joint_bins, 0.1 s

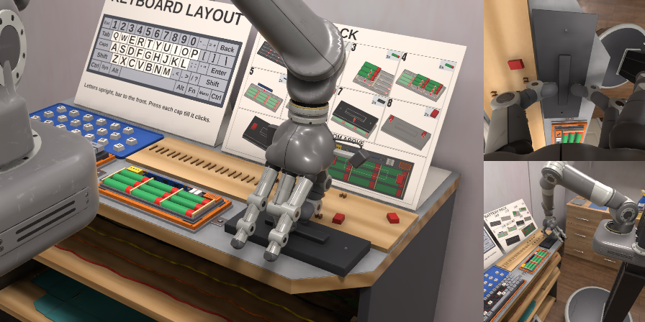R joints -24 61 -47 108 47 55 108, 537 -119 33, -8 0 -100, -100 2 8, 22, tips 0 -24 157, 30 125 157, 0 22 160, -30 120 161. Torso joints 829. Base. Camera -289 -550 589, 76 49 -43, 55 -83 2

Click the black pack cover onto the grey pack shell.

128 129 129 128 129 127 128 38 128 128 128 128 128 128 128 128 128 128 127 129 128 128 128 128
